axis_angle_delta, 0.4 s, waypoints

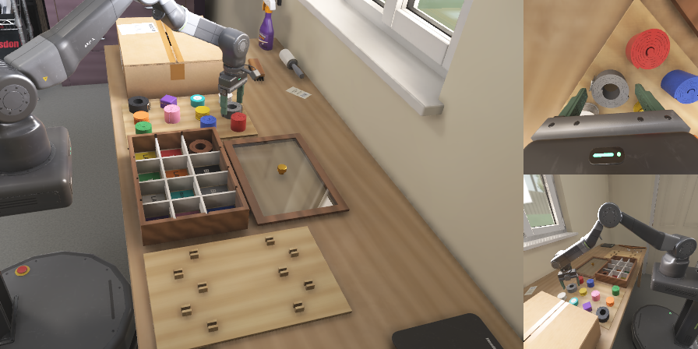R 690 284 46, 0 -1 -100, -74 -67 1, 89. Base. Camera 290 -1059 853, 29 73 -62, 95 -31 8

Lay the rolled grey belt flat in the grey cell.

position: 0.0 0.0 -0.9; rotation: 0.33 -0.94 0.04 0.1; gripper: 6.6
base: 0.0 0.0 0.0
